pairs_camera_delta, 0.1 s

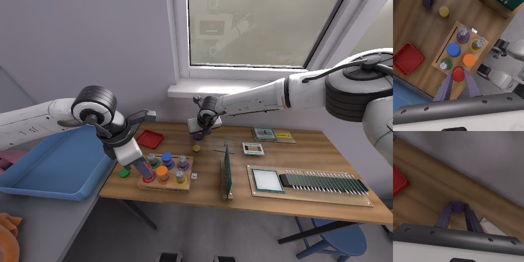R 12 24 652, -13 37 92, 95 -21 22, 36. L -173 127 441, 7 67 74, 58 57 -58, 36. Base. Camera 490, 0 -72 -70

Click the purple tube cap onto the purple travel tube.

R: position x=+0 y=+0 z=+1 rotation rx=-0.1 ry=+0.0 rz=+0.0 grip=-7 | L: position x=-1 y=+9 z=+8 rotation rx=-0.5 ry=+0.1 rz=+0.1 grip=-10 | base forward=+0 left=+0 turn_left=+0.0
